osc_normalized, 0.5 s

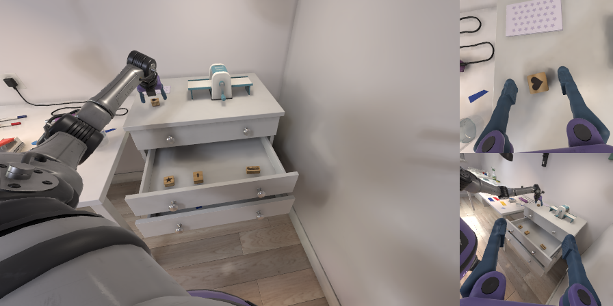R 437 -107 1113, 5 99 -15, 100 -6 -4, 100. L 540 753 879, 33 49 -80, 83 -56 0, 75. Camera 108 48 1243, 60 42 -68, 57 -82 0

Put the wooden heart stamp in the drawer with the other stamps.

[0.000, 0.000, 0.000, 0.000, 0.000, 0.000, -1.00, 0.006, 0.022, -0.083, 0.000, 0.000, 0.000, -0.50]
